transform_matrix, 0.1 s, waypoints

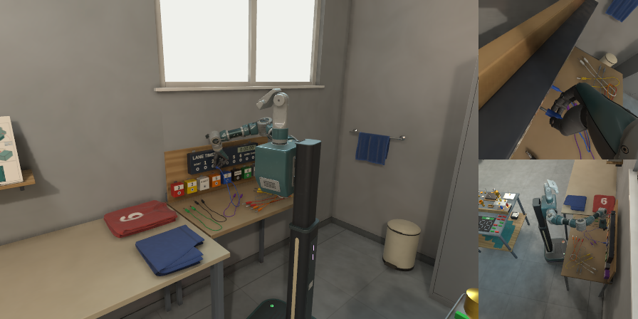R 638 -204 1012, 29 19 -94, -19 -95 -25, 10, tips 16 32 125, 23 57 126, 7 57 125, -10 43 56, -22 42 51. Base. Camera -601 1145 1556, 59 -76 -26, -79 -61 0
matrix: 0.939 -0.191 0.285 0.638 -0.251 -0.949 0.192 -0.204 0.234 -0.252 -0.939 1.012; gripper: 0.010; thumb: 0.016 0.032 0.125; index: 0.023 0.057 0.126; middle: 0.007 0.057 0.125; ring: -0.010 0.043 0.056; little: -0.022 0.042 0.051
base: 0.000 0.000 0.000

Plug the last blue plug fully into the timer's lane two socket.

matrix: 0.938 -0.191 0.288 0.642 -0.252 -0.948 0.192 -0.205 0.236 -0.253 -0.938 1.013; gripper: 0.000; thumb: 0.019 0.049 0.119; index: 0.021 0.046 0.121; middle: 0.006 0.051 0.123; little: -0.021 0.042 0.051
